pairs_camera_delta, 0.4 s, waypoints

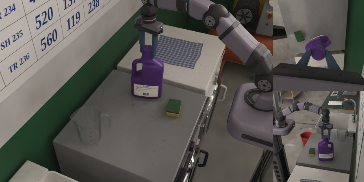R 56 -189 1407, 1 75 67, -79 -40 46, 57. Camera 1053, 1 -75 -66

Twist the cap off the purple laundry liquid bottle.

position x=-1 y=-3 z=-3 rotation rx=-0.9 ry=-28.7 rz=-24.2 grip=-10
